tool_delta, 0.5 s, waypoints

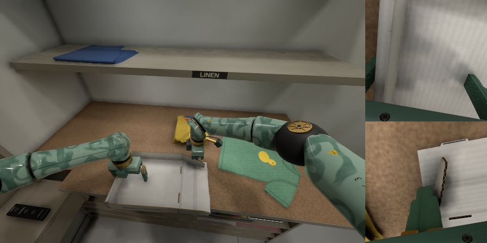R 60 551 388, 0 100 1, -1 1 -100, 0. L -215 569 305, 1 100 0, 100 -1 -6, 109. Base. Head 6 40. Camera 583, 0 64 76, 100 0 0

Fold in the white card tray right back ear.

R477538503499499500502 L500500505502500500501 B500500500
